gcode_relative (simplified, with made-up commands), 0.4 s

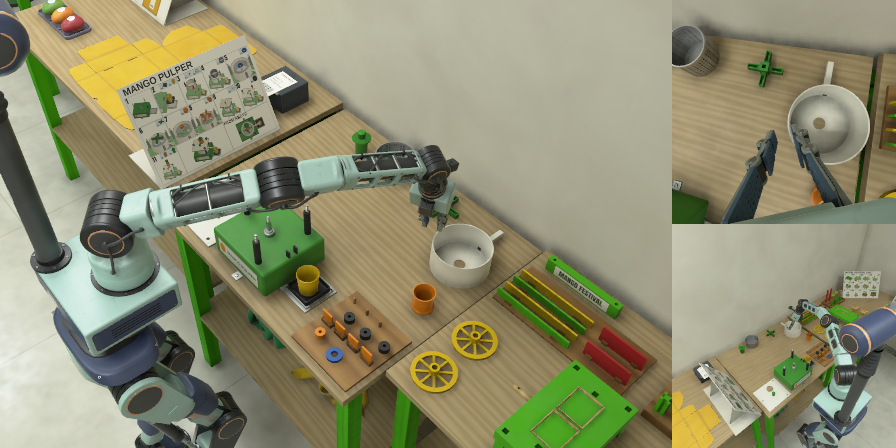R 727 -268 914, 29 15 -95, 45 -89 -1, 27. Base. Camera -288 -1111 2264, 44 53 -72, 77 -64 0

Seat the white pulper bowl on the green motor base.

G91 G1 X5.0 Y-2.9 Z-22.3 A0.2 B-0.4 C-0.5 S26.8
